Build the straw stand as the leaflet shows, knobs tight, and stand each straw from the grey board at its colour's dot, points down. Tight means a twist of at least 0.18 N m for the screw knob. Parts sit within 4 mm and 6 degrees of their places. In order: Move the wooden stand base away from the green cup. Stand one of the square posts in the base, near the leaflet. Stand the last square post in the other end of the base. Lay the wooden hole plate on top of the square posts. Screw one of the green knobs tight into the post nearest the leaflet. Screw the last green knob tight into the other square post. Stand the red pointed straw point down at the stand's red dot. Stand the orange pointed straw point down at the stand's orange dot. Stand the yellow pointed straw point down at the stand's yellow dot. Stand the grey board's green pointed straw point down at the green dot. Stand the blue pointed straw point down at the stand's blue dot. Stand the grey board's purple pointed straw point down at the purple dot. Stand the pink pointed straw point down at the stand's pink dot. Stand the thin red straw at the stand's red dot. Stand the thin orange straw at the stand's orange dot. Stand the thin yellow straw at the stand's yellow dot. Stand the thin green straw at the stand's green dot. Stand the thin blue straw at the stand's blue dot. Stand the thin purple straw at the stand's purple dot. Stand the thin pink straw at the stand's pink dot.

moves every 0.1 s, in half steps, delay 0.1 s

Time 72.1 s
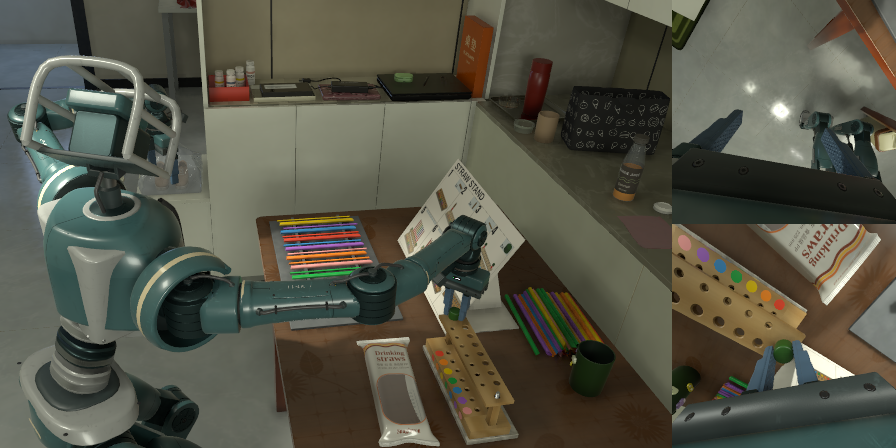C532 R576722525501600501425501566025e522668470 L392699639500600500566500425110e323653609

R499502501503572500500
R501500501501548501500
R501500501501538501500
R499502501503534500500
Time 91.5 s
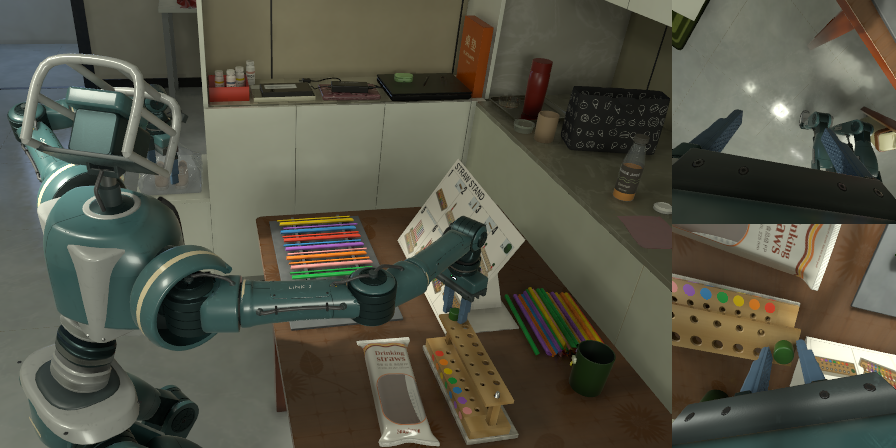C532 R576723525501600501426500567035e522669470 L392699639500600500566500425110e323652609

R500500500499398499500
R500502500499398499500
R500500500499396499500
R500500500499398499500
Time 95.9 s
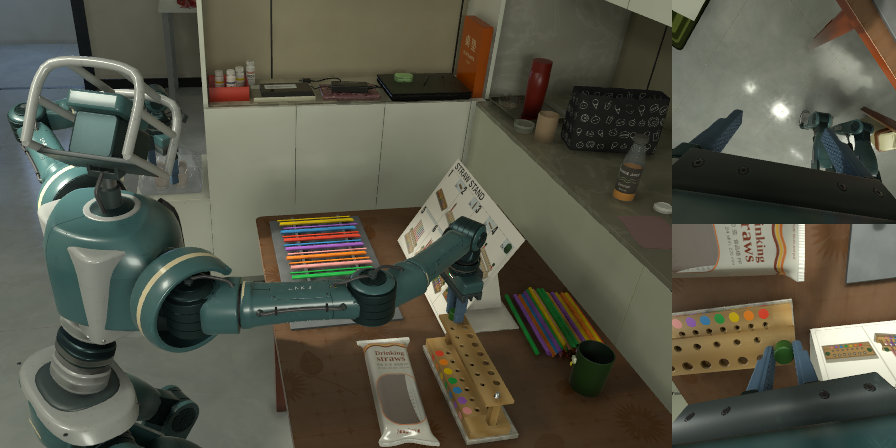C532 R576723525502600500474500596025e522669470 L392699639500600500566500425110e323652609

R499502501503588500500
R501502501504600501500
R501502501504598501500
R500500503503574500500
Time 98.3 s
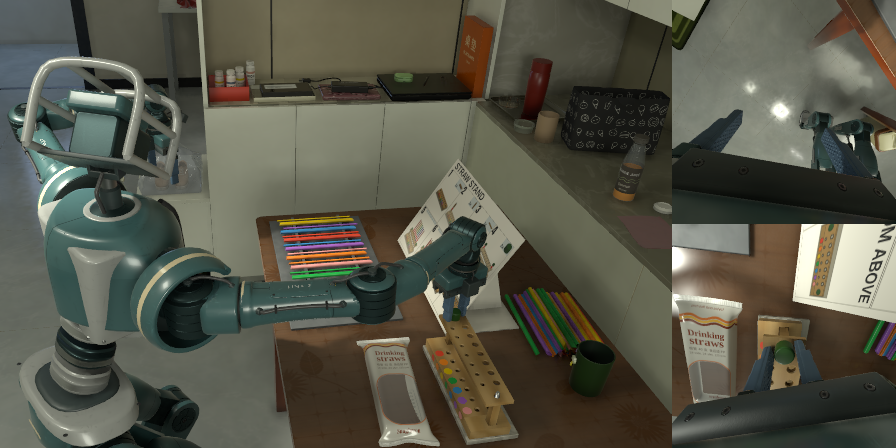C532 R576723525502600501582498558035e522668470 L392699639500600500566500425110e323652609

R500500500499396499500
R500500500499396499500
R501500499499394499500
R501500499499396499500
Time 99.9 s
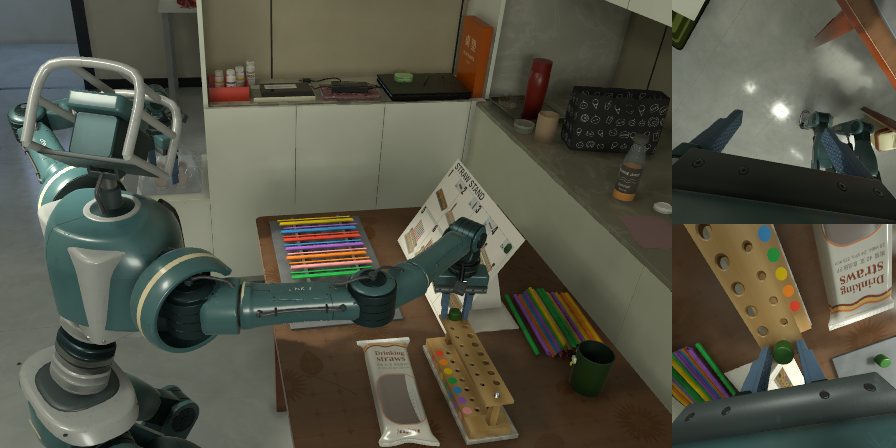C532 R576723525501600502400501502035e522669469 L392699639500600500566500425110e323652609

hold
R500500500500514500484
R500500500501532499500
R500500500501562499500
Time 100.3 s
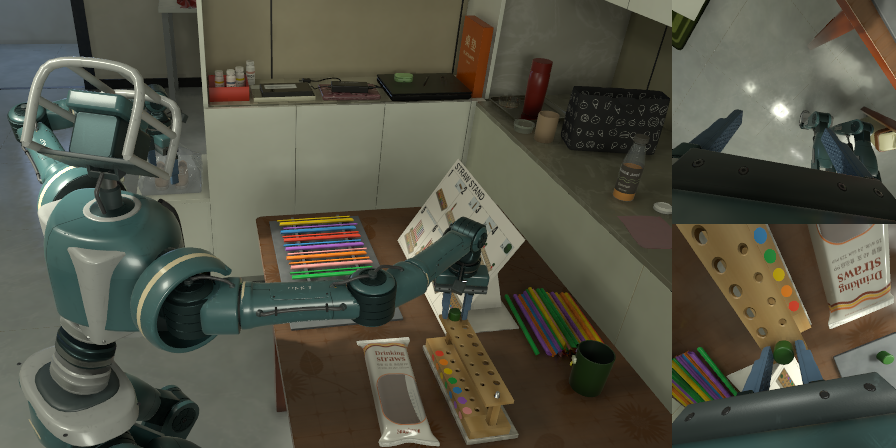C532 R576723525502600501401501513025e522669470 L392699639500600500566500425110e323652609

R500500500501590501500
R500500500501602501500
R500500500501604501493e499494499
R500500500501606501504
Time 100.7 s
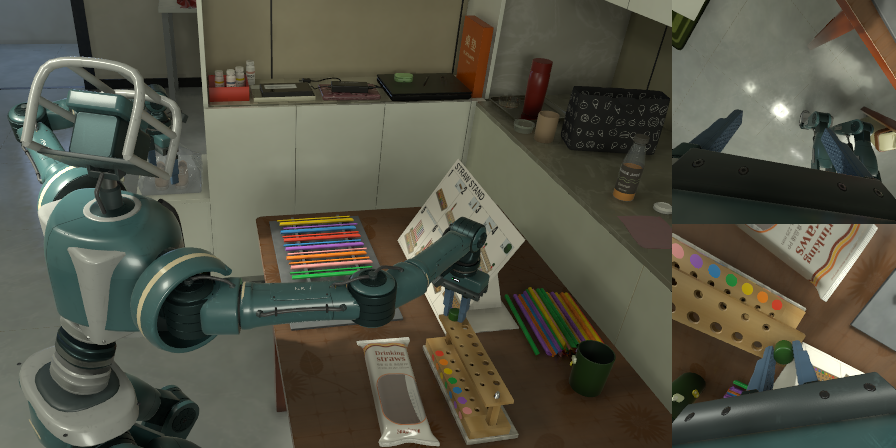C532 R576723525502600501427501569025e522669470 L392699639500600500566500425110e323652609

R500500500501606501500
R500500500504606501500
R500500500500496500500
hold
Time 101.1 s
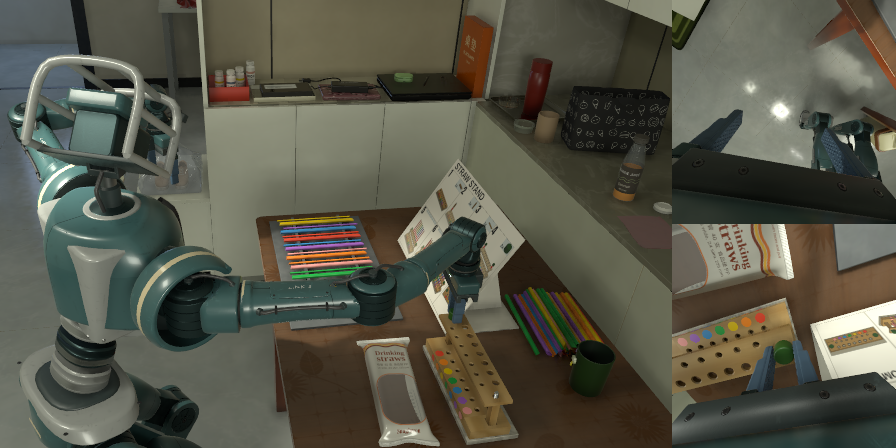C532 R576723525502600501476500597025e522669470 L392699639500600500566500425110e323652609

hold
hold
hold
R500500500500500500490
R500500500500504500500
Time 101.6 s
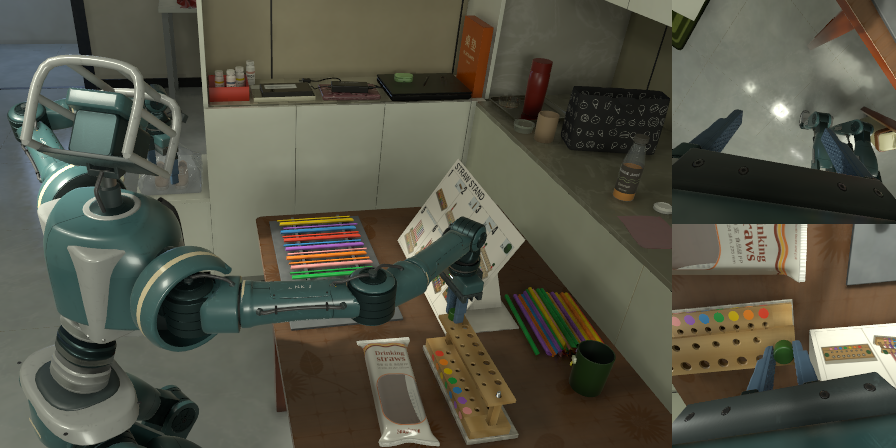C532 R576723525502600501467500595025e522669470 L392699639500600500566500425110e323652609

R500500500500510500500
R500500500500516500500
R500500500500520500500
R500500500500520500500
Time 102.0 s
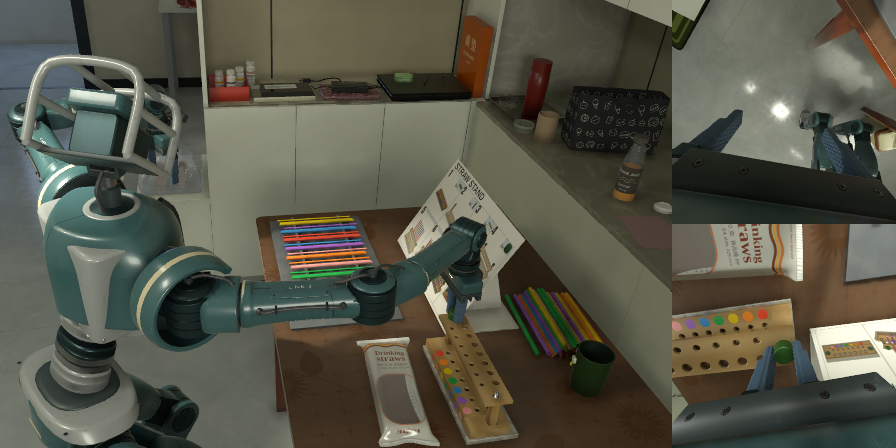C532 R576723525502600501473500596024e522669470 L392699639500600500566500425110e323652609

R500500500500518500500
R500500500500516500500
hold
hold
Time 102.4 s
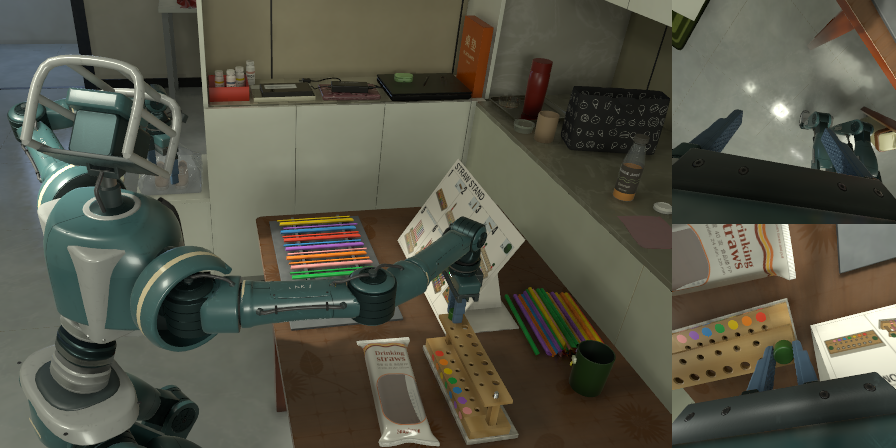C532 R576723525501600500485500599024e522669470 L392699639500600500566500425110e323652609

R500500500500502500515
R500500500500502500511
hold
hold
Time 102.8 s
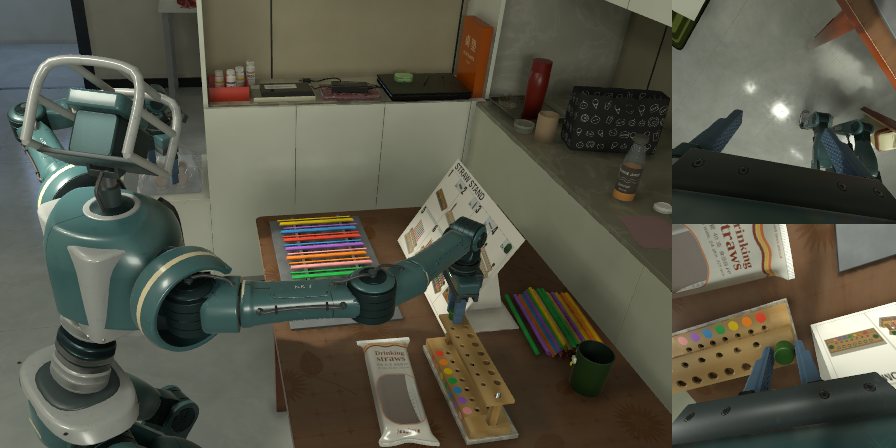C532 R576723525501600500487500599034e522669470 L392699639500600500566500425110e323652609

hold
hold
R500476500
R495452503500498500500
R473444519500480500505
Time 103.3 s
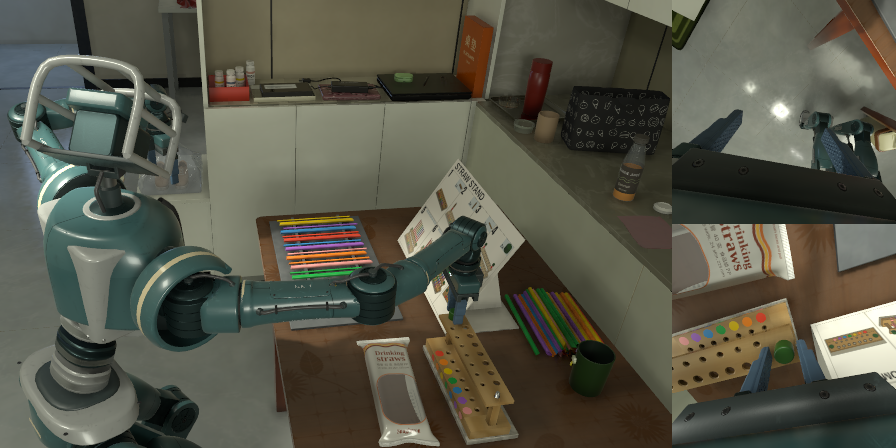C532 R576719525501600500487500599035e522666470 L392699639500600500566500425110e323652609

R450452536500460500500
R429476549500444500500
R418506556499432501500
R421526553499428501500
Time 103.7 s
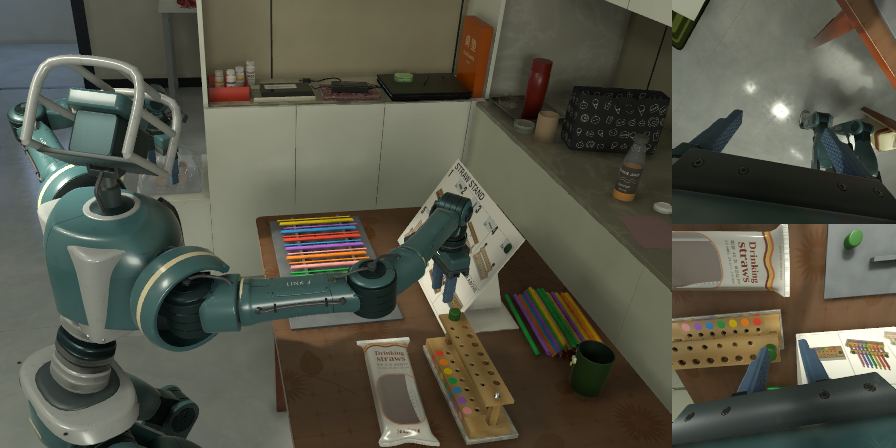C532 R566712532502600501461500592040e522664469 L392699639500600500566500425110e323652609

R424536553499428501500
R426538550499428501500
R426538550499428501503
R428538548501428501500
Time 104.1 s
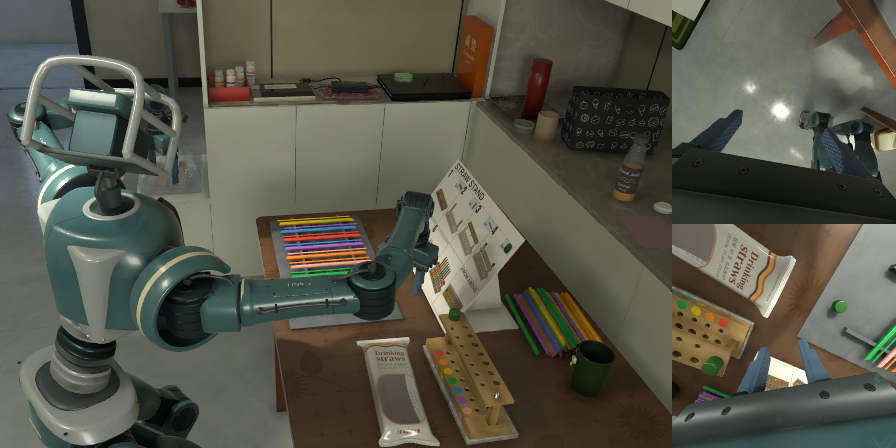C532 R548718543501600500418501558040e522667472 L392699639500600500566500425110e323652609

R429538547501430501500
R433536545499434501494e495510533
R437534543499438501500e494506537
R452538533500452500500
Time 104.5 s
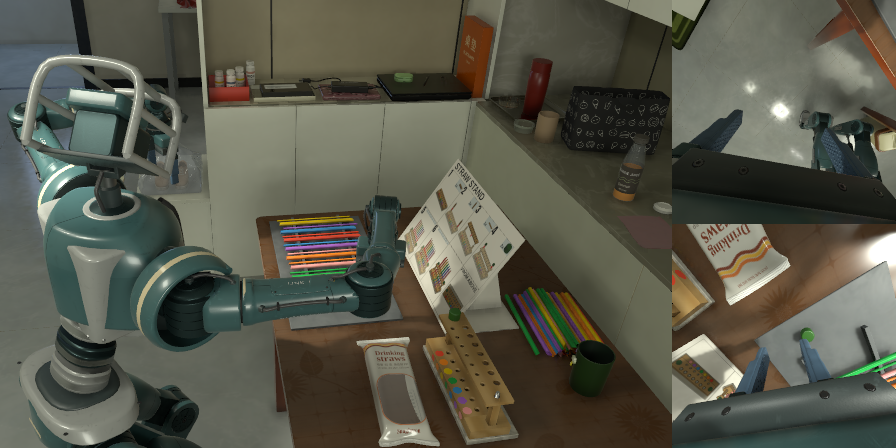C532 R531728554500600500400500502037e521670480 L392699639500600500566500425110e323652609

R467544522500468500500
R482538511500484500500
R493526505500494500500
R500514500
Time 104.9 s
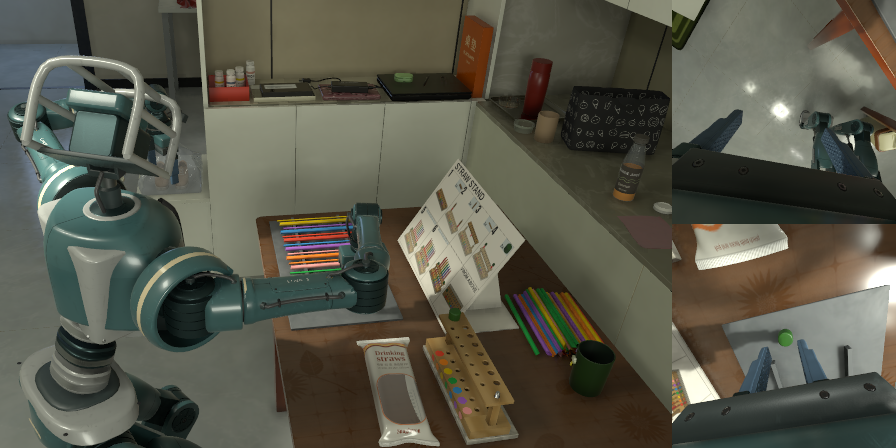C532 R525735558501600499402500481037e520673483 L392699639500600500566500425110e323652609

hold
hold
hold
hold
R500514500501500501500
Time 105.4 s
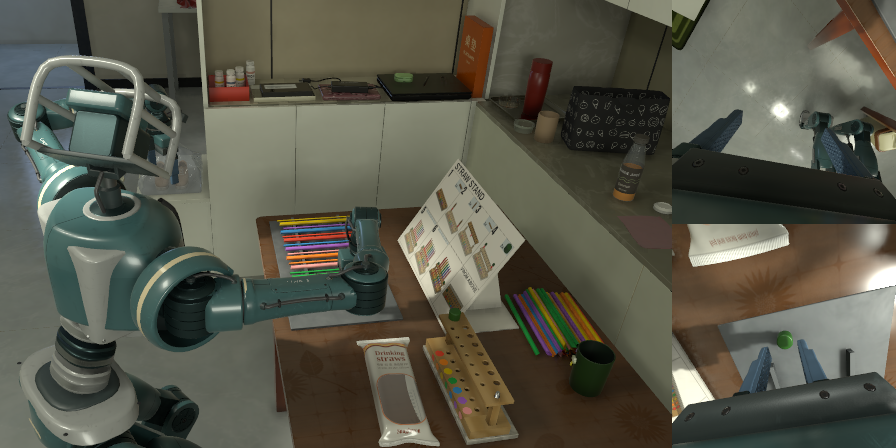C532 R525737558501600500402500481037e520674483 L392699639500600500566500425110e323652609

R499530501
R500536500501502501500
R500534500
R500530500
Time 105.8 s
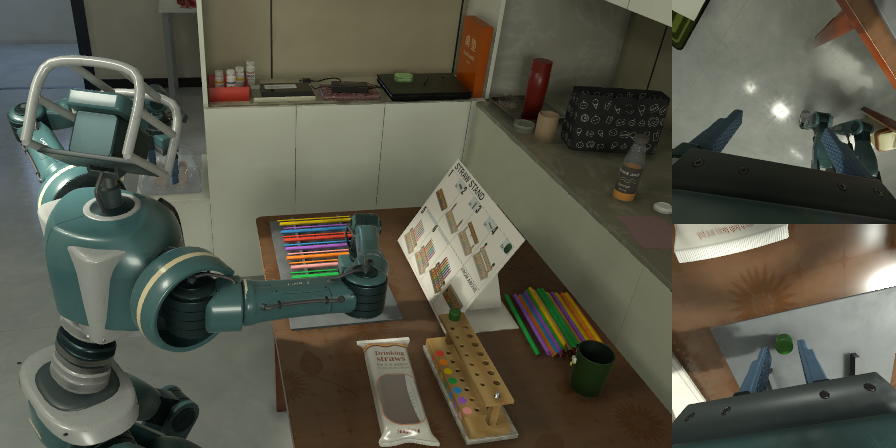C532 R525742558500600500402500481037e520677483 L392699639500600500566500425110e323652609

R500524500
R500512500
hold
hold
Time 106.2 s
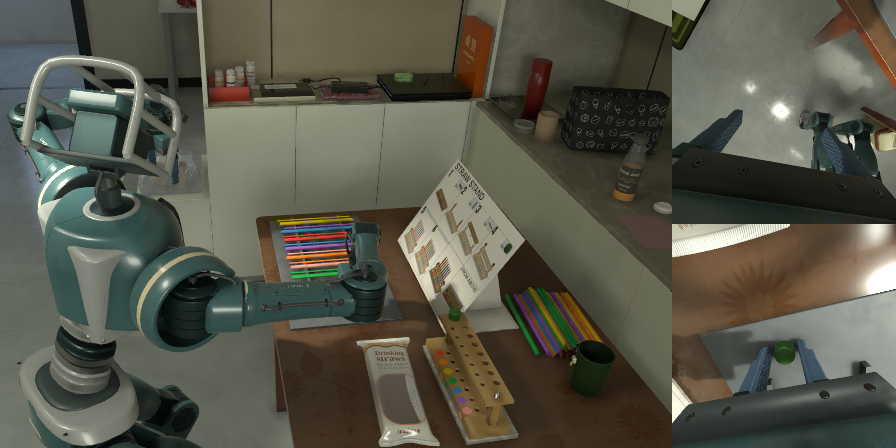C532 R525747558500600501402500481037e519679483 L392699639500600500566500425110e323652609

R500500500500500500463
hold
hold
hold
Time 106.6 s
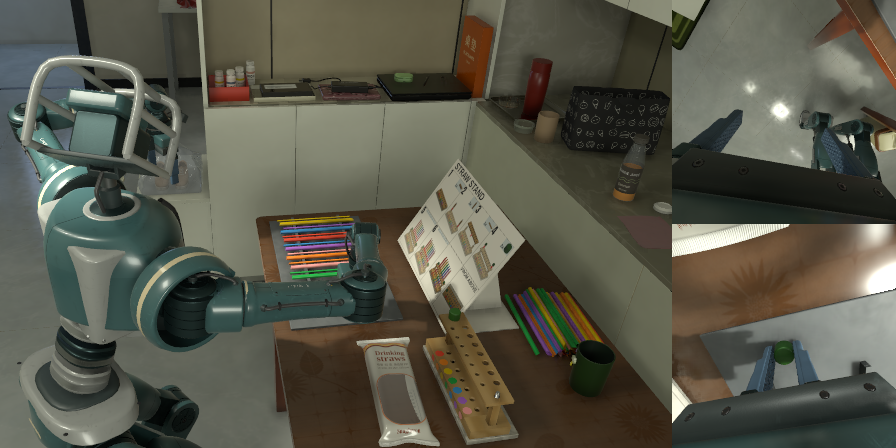C532 R525747558500600501402500481025e519679483 L392699639500600500566500425110e323652609

R500496500
R500480500
R500460500
R500436500
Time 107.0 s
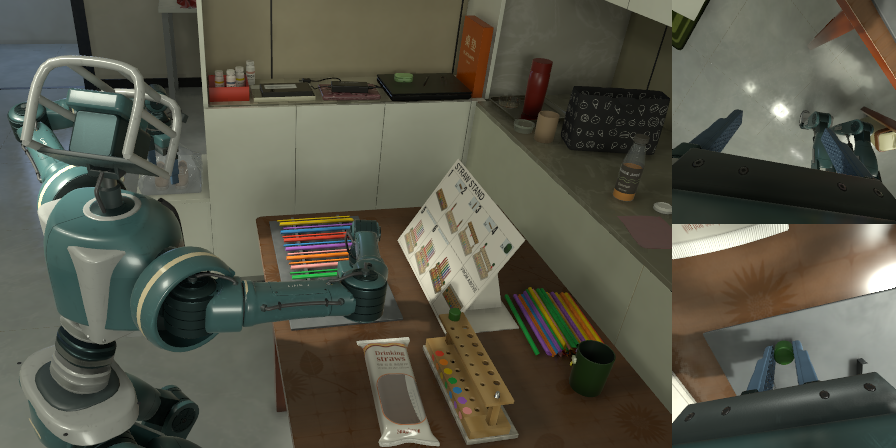C532 R525744558500600501402500481025e520679483 L392699639500600500566500425110e323652609

R501416499
R506400490
R517398475
R534414450
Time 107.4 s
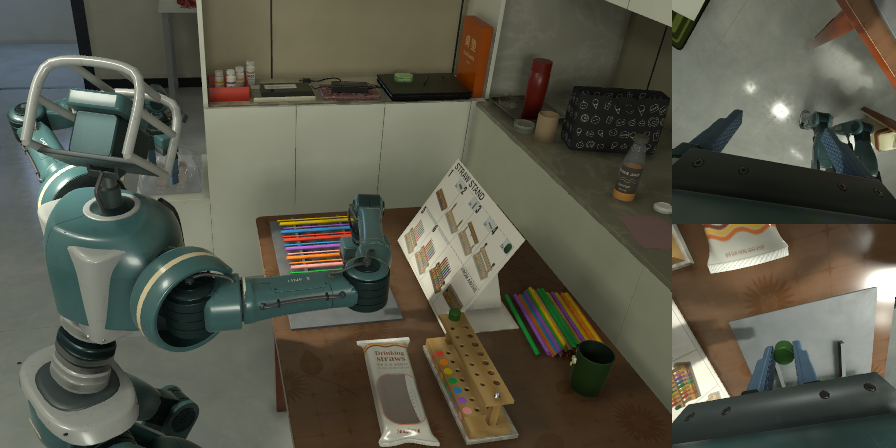C532 R526725557500600501402500481025e521671481 L392699639500600500566500425110e323652609

R550438426
R559466410
R564488404
R566496401
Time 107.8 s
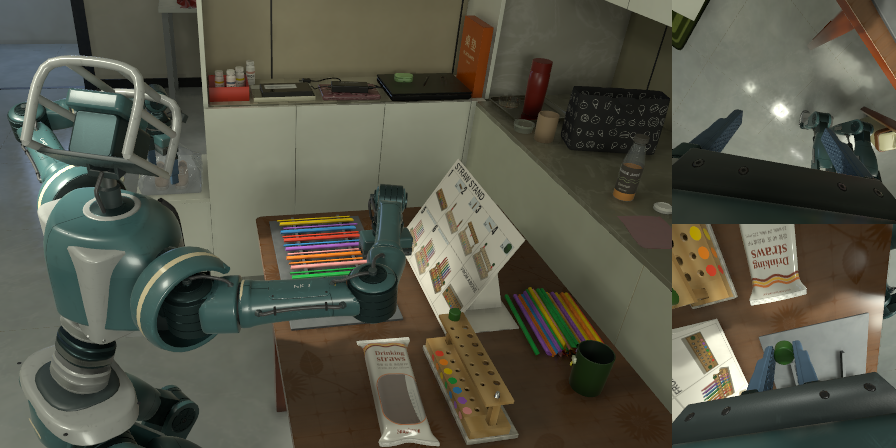C532 R539714537500600501402500481025e523665463 L392699639500600500566500425110e323652609

R565500403
R564500401500500497500e493500430
R565500400e487494430
R565500403
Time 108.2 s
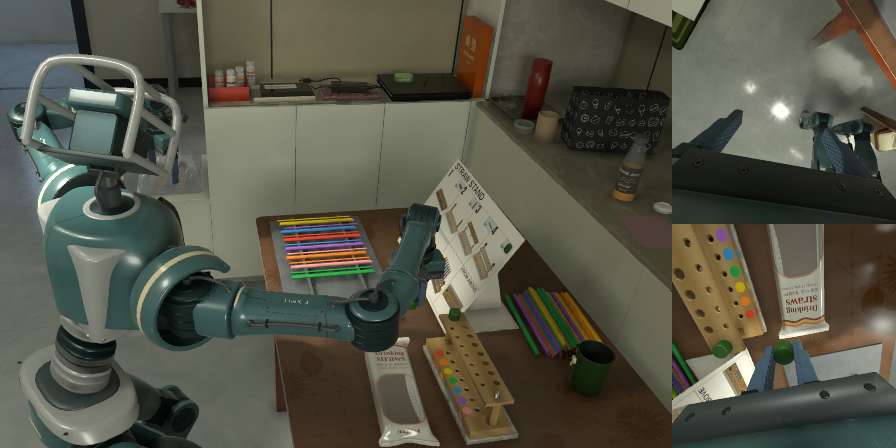C532 R552713519500600501402501481025e522666451 L392699639500600500566500425110e323652609

R565500403
R565500403
R564500401499500499500
R565500403
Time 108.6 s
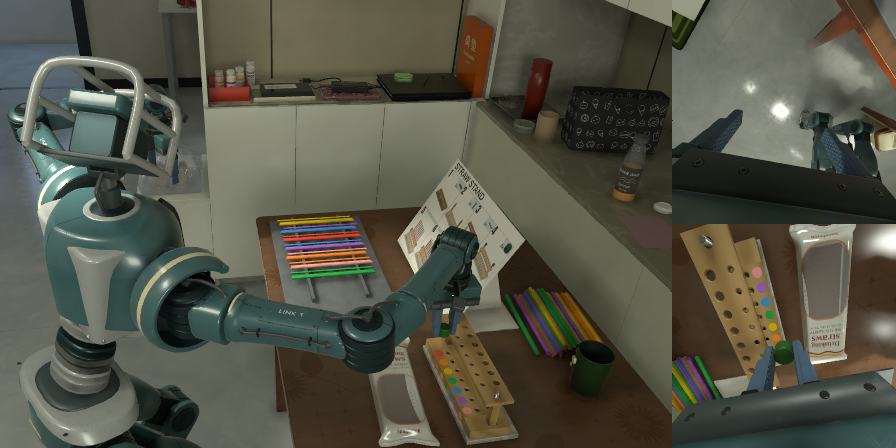C532 R566713497500600501402501481025e519666439 L392699639500600500566500425110e323652609

R564500404
R560500409
R555500417
R544502432
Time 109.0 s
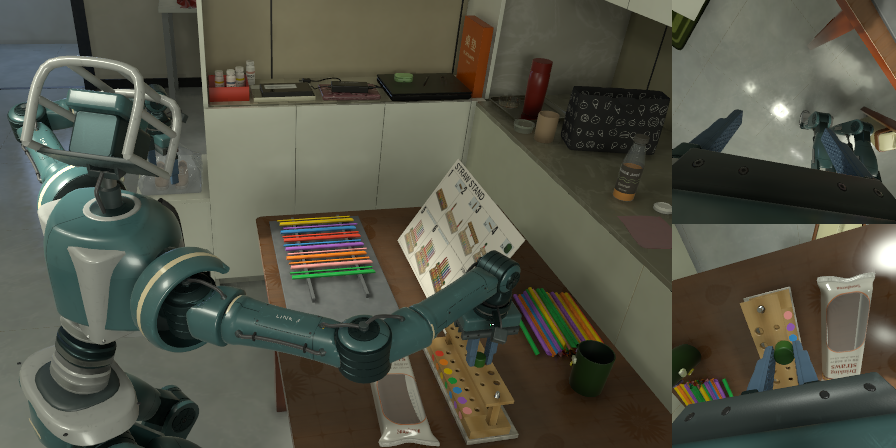C532 R580713477501600501402501481025e517667434 L392699639500600500566500425110e323652609

R535504448
R522508469
R510512485
R504510496499500499500
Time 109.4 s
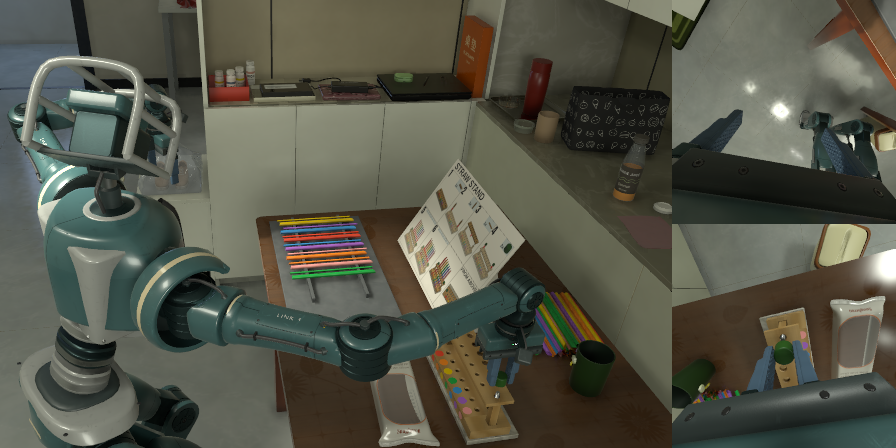C532 R587715467501600501402501481025e518667436 L392699639500600500566500425110e323652609

hold
R500502500
hold
hold
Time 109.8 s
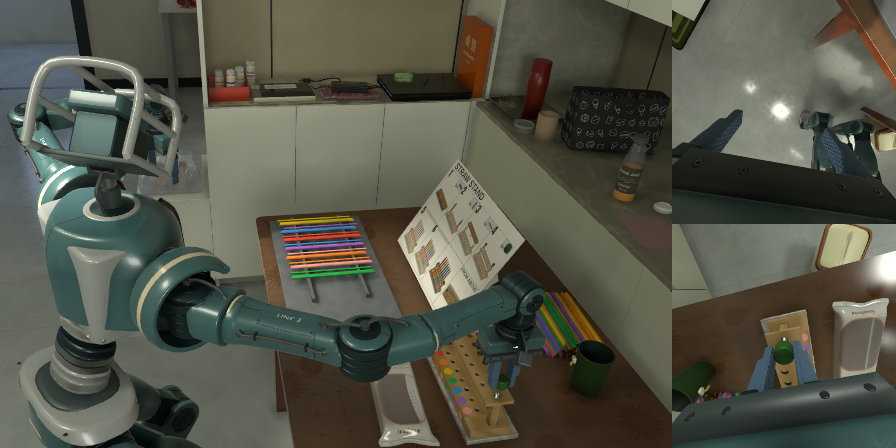C532 R587716467501600501402501481025e518668435 L392699639500600500566500425110e323652609

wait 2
R499502501
R499506501
R500510500500500503500
R500512500
R500512500
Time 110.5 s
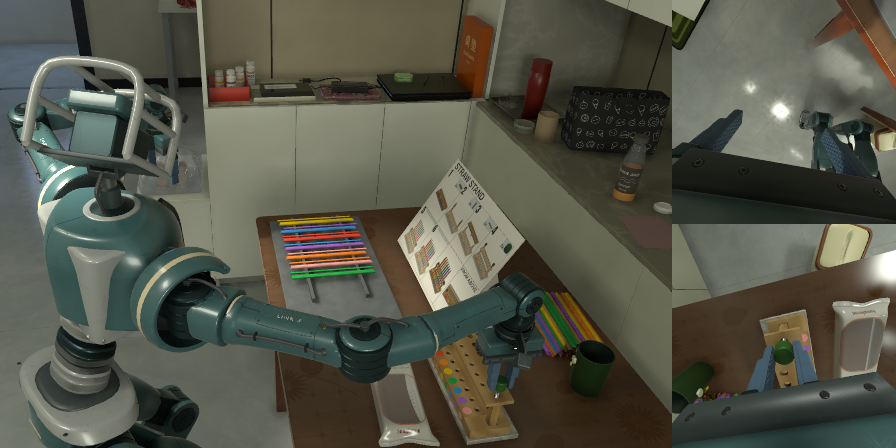C532 R587717467501600501402501481025e518668436 L392699639500600500566500425110e323652609

R500510500
R499510499
R500512500
R500512500
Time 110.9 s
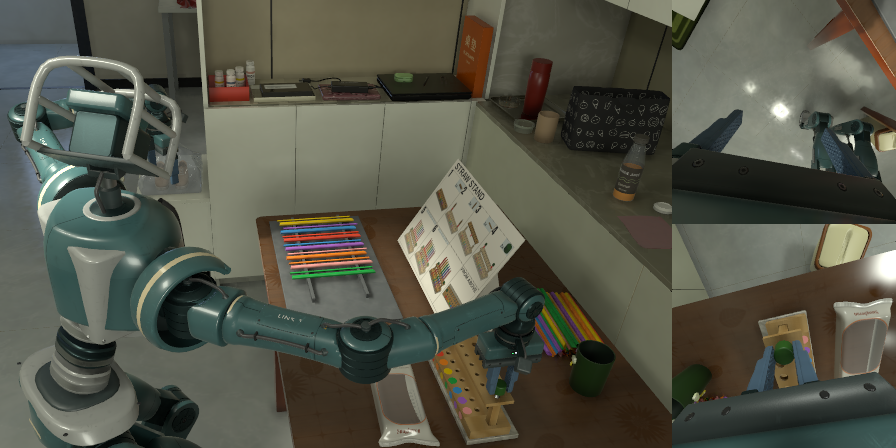C532 R587719467500600501402500481025e518669436 L392699639500600500566500425110e323652609

R500510500
R500510500
R500512500
R500500500
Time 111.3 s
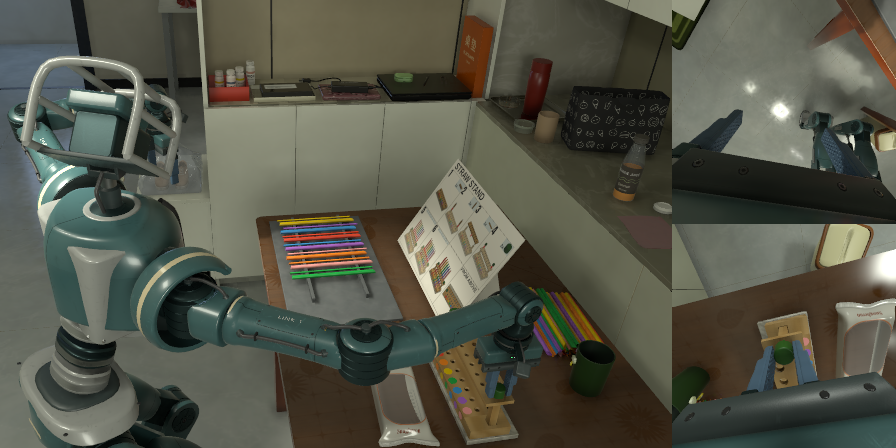C532 R587722467500600501402500481025e518670436 L392699639500600500566500425110e323652609

hold
hold
hold
hold
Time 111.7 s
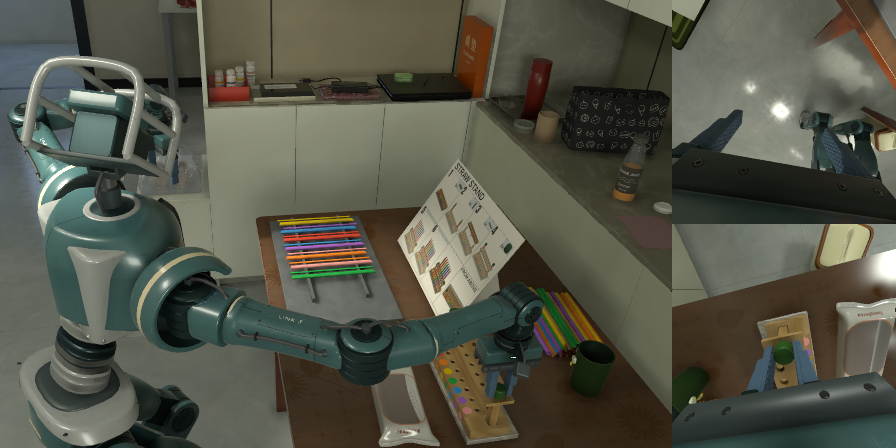C532 R587722467500600501402500481025e518670436 L392699639500600500566500425110e323652609

hold
R499500499500502500504
R499500499500514500500
R500500500499530501500
R500500500499562501500
R499500499499594501500
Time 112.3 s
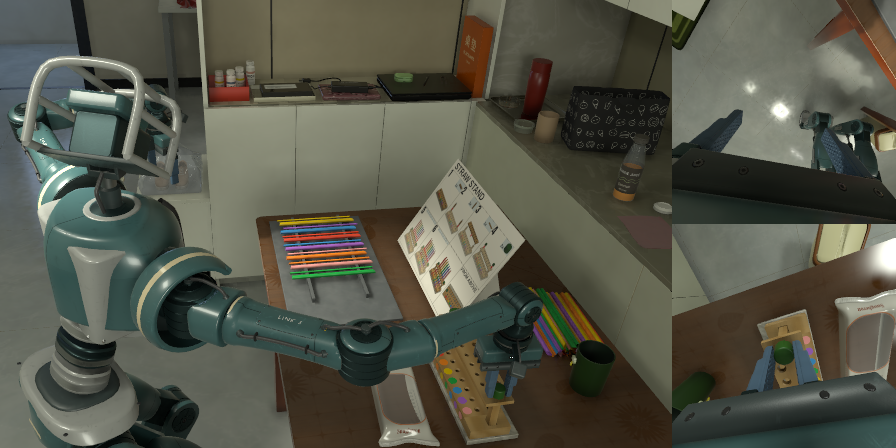C532 R587722467500600501400500492025e518670436 L392699639500600500566500425110e323652609

R499500499500606500500
R499500499500604500500
R499500499499578501500
R499500499499552501500
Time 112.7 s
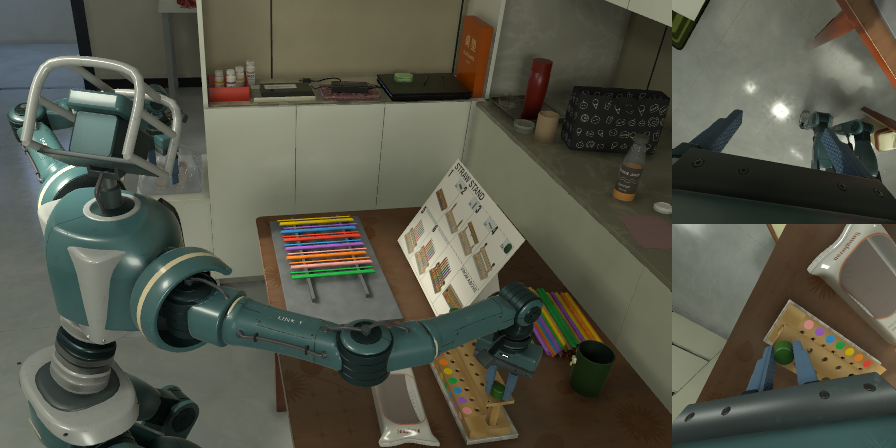C532 R587722467500600501421500562025e518670435 L392699639500600500566500425110e323652609

R500500500500538500500
R500500500500536500500
R500500500500536500500
R500500500500542500500
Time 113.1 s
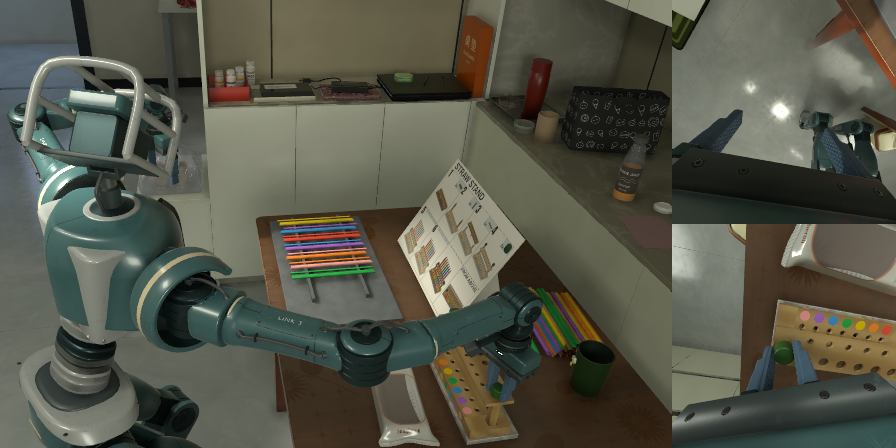C532 R587722467500600501447500585025e518670436 L392699639500600500566500425110e323652609

R500500500500566500500
R500500500500594500500
R500500500500606500500
R500500500500610500500e500494500 Le500500500
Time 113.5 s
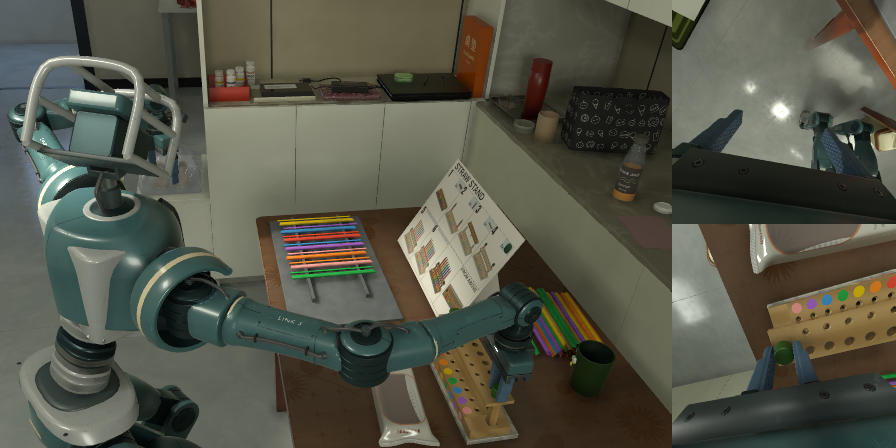C532 R587722467500600501494499600025e518670436 L392699639500600500566500425110e323652609

R500500500499608501500
R499500499499610501500
R499500499500610500500
R499500499500610500500
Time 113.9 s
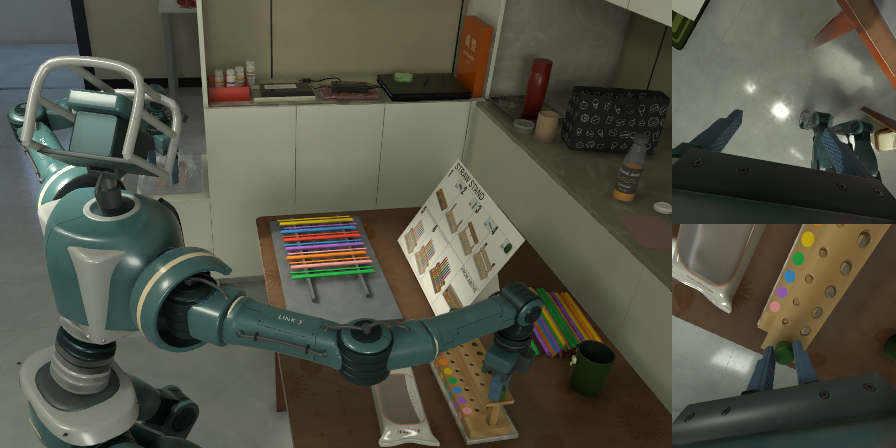C532 R587722467500600501569499572025e518670436 L392699639500600500566500425110e323652609

R499500499499610501500
R500500500499604501500
R500500500499578501500
R499500499499552501500
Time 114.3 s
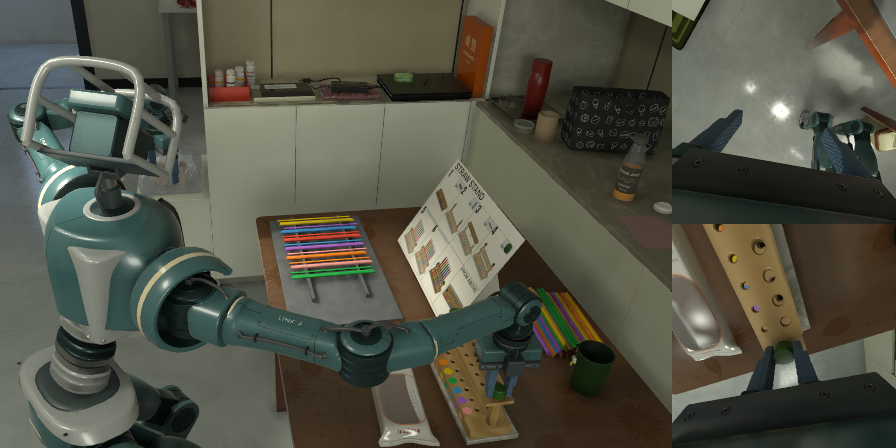C532 R587722467501600500600499492025e518670436 L392699639500600500566500425110e323652609

R499500499500526500500
hold
hold
R500500500500488503514
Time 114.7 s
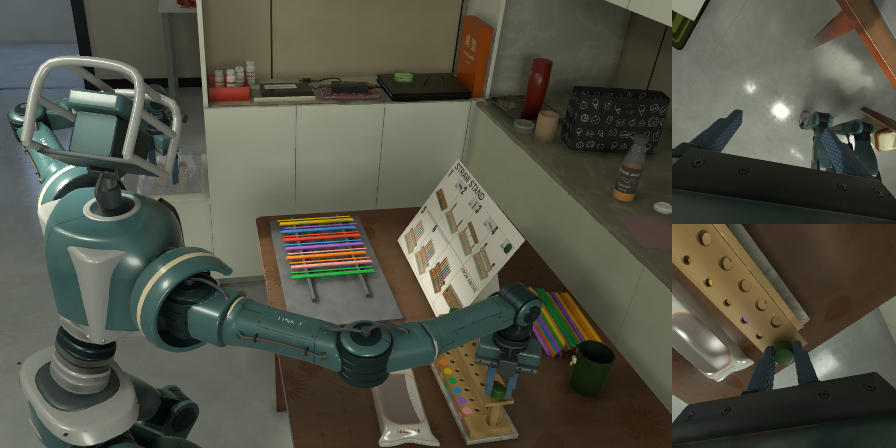C532 R587722467501600501597499475025e518670435 L392699639500600500566500425110e323652609

R500500500500470503510
R500500500500438500500
R499500501499412499500
R500500500500400500500e499494499 Le500500500
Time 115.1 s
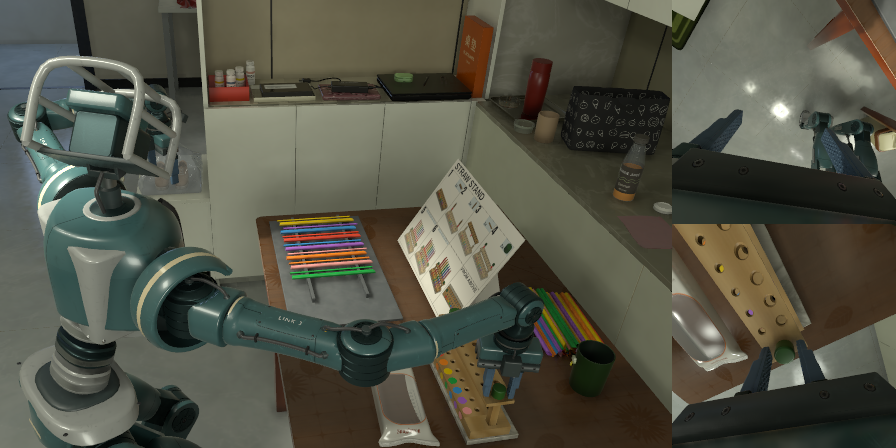C532 R587722467500600501600500500035e518671436 L392699639500600500566500425110e323652609

R500500500500398500500
R501500501500398500500
R500500500500396500500
R500500500500398500500
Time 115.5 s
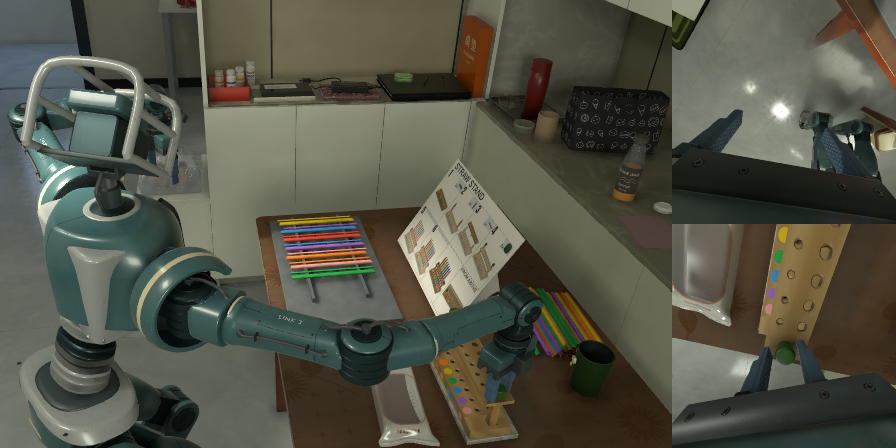C532 R587722467500600500565500576035e518670436 L392699639500600500566500425110e323652609

R500500500501398499500
R500500500501398499500
R500500500500398500500
R500500500500400500500
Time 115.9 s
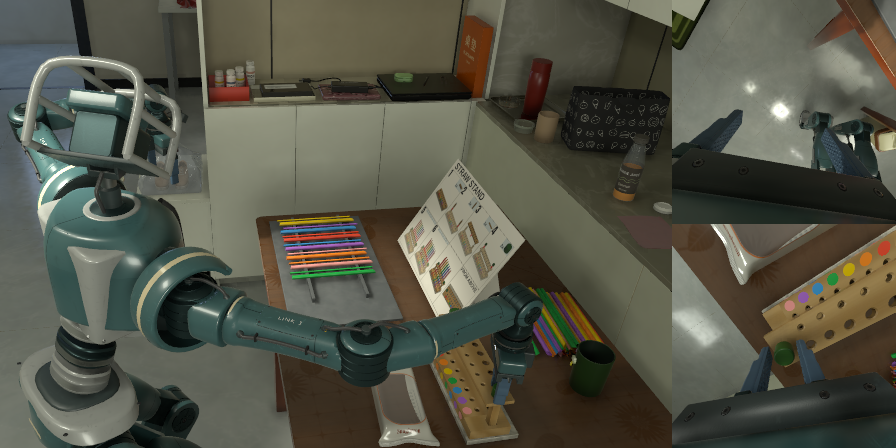C532 R587722467500600501492499600035e518670436 L392699639500600500566500425110e323652609

R500500500500398500500
R500500500500398500500
R500500500500398500500
R500500500500398500500e499494499 Le500500500
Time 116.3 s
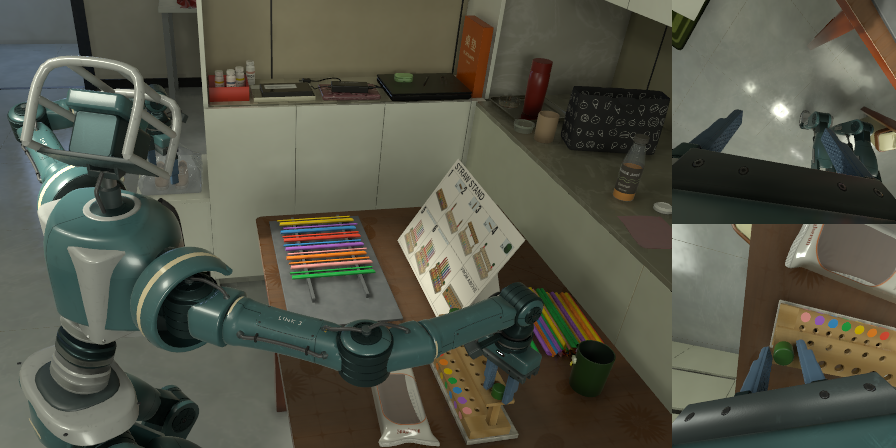C532 R587722467500600501432499573035e518670436 L392699639500600500566500425110e323652609

R500500500500398500500
R500500500501396499500
R500500500501398499500
R500500500500398500500
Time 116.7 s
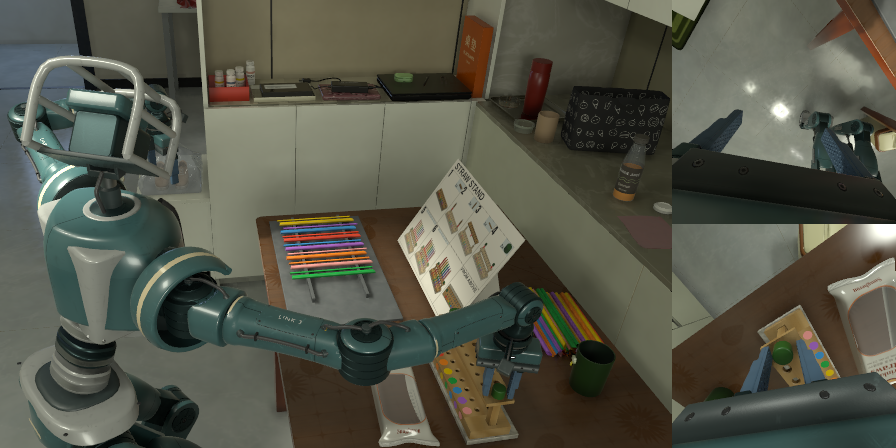C532 R587722467500600501400500504035e518670436 L392699639500600500566500425110e323652609

R500500500499398499500
R500500500500398500500
R501500499500398500500
R500500500500396500500
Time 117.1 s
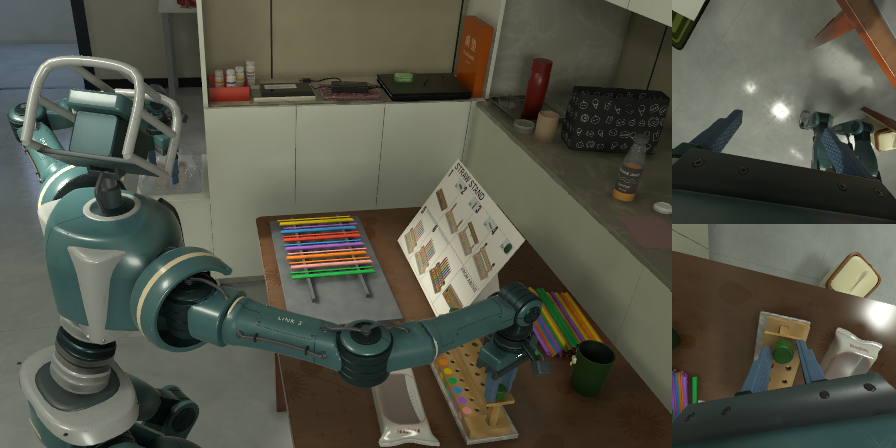C532 R587722467500600501433501426035e518670436 L392699639500600500566500425110e323652609

R500500500500402500500
R500500500500424500500
R500500500500450500500
R500500500500476500500
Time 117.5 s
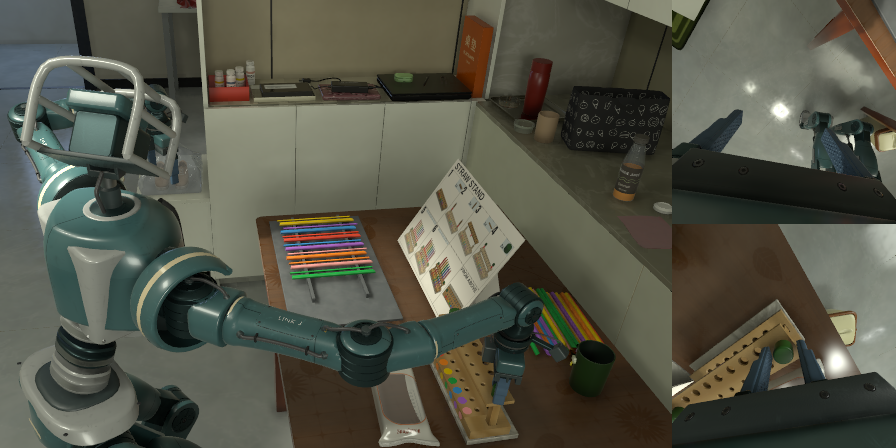C532 R587722467500600501490501400035e518670436 L392699639500600500566500425110e323652609

R500500500
hold
hold
R500500500500514500484
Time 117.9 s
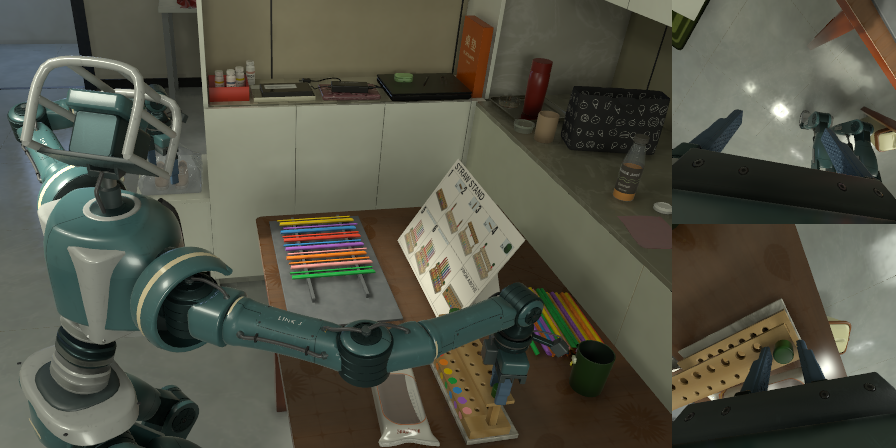C532 R587722467500600501497501400035e518670436 L392699639500600500566500425110e323652609

R500500500500532500500
R500500500500562500500e500492500 Le500500500
R500500500500588500500
R500500500500600500500
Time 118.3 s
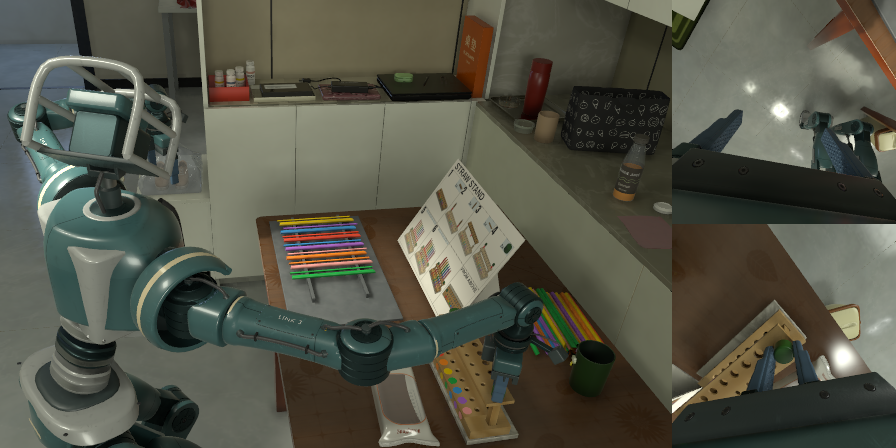C532 R587722467500600501463501407025e518670436 L392699639500600500566500425110e323652609

R500500500500602500493
R500500500500602500504
R500500500500604500500
R500500497500604500500
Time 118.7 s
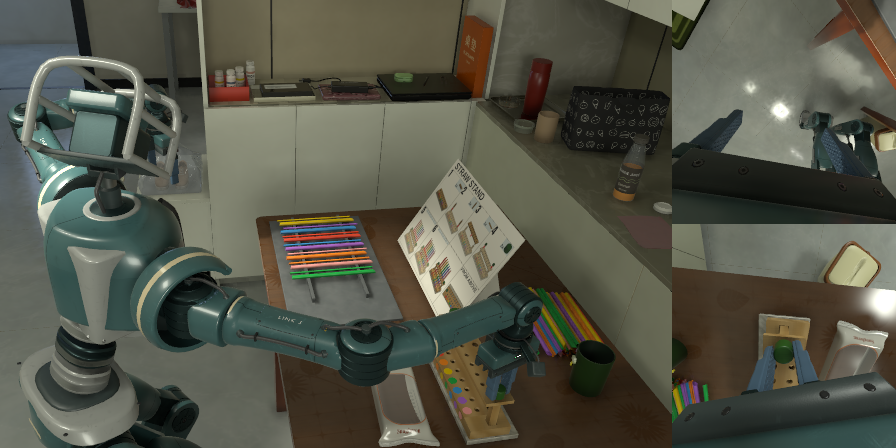C532 R587722467500600501405501469025e518670436 L392699639500600500566500425110e323652609

R500500497500598500500
R499500499499576501500
R499500499499550501500
R499500499500536500500
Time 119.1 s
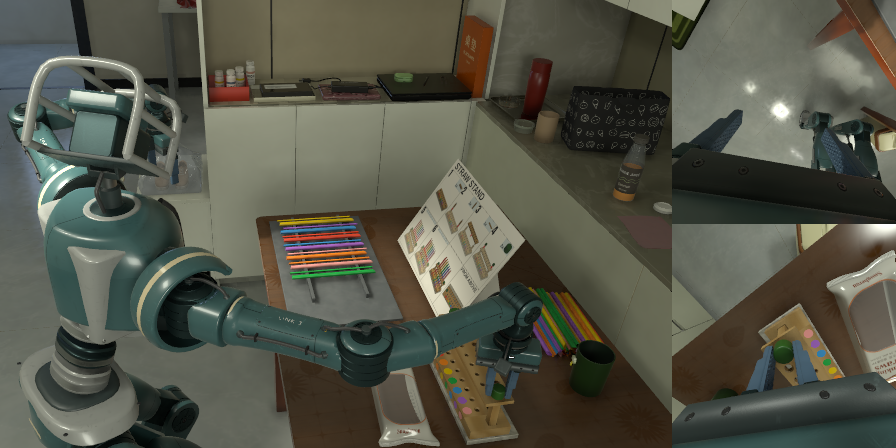C532 R587722467500600501403500526025e518670436 L392699639500600500566500425110e323652609

R499500499500534500500
R500500500499534501500
R500500500499538501500
R499500499499564501500
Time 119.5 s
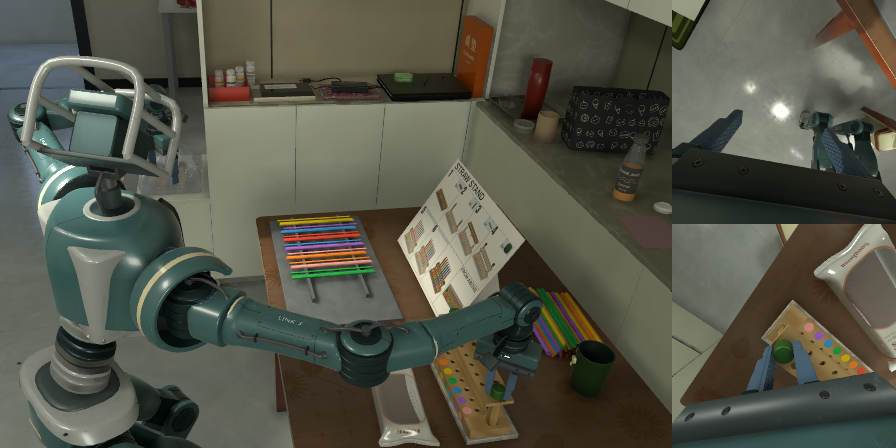C532 R587722467500600501412500548025e518670436 L392699639500600500566500425110e323652609

R499500499500588500500
R499500499500602500500e500494500 Le500500500
R500500500501602501500
R500500500500604503500
